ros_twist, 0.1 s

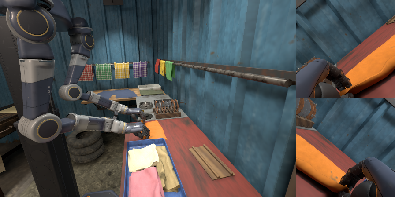R 394 30 841, 49 7 -87, 86 13 50, 0, tips 15 40 124, 24 55 125, 6 54 124, -10 41 60, -22 40 54. L 392 228 840, 49 -7 -87, -86 11 -50, 0, tips 16 -39 124, 23 -55 125, 6 -54 125, -10 -42 60, -21 -40 54. Base. Camera 359 -689 1290, 8 95 -29, 99 -10 -5

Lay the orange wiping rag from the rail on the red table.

right_twist: {linear: {x: 0.000, y: 0.000, z: 0.000}, angular: {x: 0.00, y: 0.00, z: 0.00}}
right_gripper: {position: 0.008}
right_thumb: {thumb_x: 0.000, thumb_y: 0.000, thumb_z: 0.000}
right_index: {index_x: 0.000, index_y: 0.000, index_z: 0.000}
right_middle: {middle_x: 0.000, middle_y: 0.000, middle_z: 0.000}
right_ring: {ring_x: 0.000, ring_y: 0.000, ring_z: 0.000}
right_little: {little_x: 0.000, little_y: 0.000, little_z: 0.000}
left_twist: {linear: {x: 0.000, y: 0.000, z: 0.000}, angular: {x: 0.00, y: 0.00, z: 0.00}}
left_gripper: {position: 0.009}
left_thumb: {thumb_x: 0.000, thumb_y: 0.000, thumb_z: 0.000}
left_index: {index_x: 0.000, index_y: 0.000, index_z: 0.000}
left_middle: {middle_x: 0.000, middle_y: 0.000, middle_z: 0.000}
left_ring: {ring_x: 0.000, ring_y: 0.000, ring_z: 0.000}
left_little: {little_x: 0.000, little_y: 0.000, little_z: 0.000}
cmd_vel: {linear: {x: 0.000, y: 0.000}, angular: {z: 0.00}}
